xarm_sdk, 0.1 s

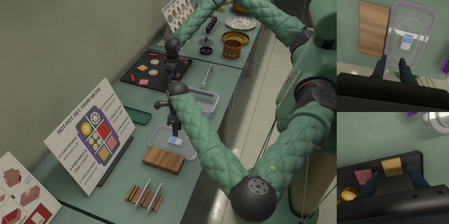R 749 -159 874, 0 0 -100, 13 99 0, 68. L 603 333 962, 0 -1 -100, -14 -99 1, 31. Base. Camera 408 1195 1863, 19 -72 -67, -97 -26 0
right.set_servo_cartesian([749.0, -159.2, 874.2, -180.0, 0.0, 172.6])
right.set_gripper_position(529)
left.set_servo_cartesian([602.6, 332.9, 961.7, 179.6, 0.0, -8.1])
left.set_gripper_position(239)
base.move(0.0, 0.0, 0.0)

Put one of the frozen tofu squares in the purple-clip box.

right.set_servo_cartesian([748.3, -159.8, 857.7, -180.0, 0.0, 172.6])
left.set_servo_cartesian([602.8, 332.8, 961.6, 179.6, 0.0, -8.2])
base.move(0.1, -0.1, 0.0)
